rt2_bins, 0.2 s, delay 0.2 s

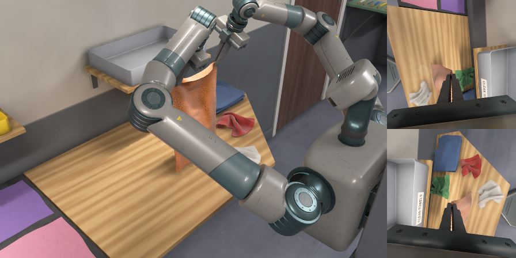R 648 -143 420, 43 0 -90, -90 0 -43, 4. L 642 76 419, 44 0 -90, 90 1 44, 4. Base. Camera -207 891 1015, 57 -60 -56, -73 -69 0

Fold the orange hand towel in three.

0 120 154 131 128 125 128 255 119 154 132 128 125 129 255 128 128 128
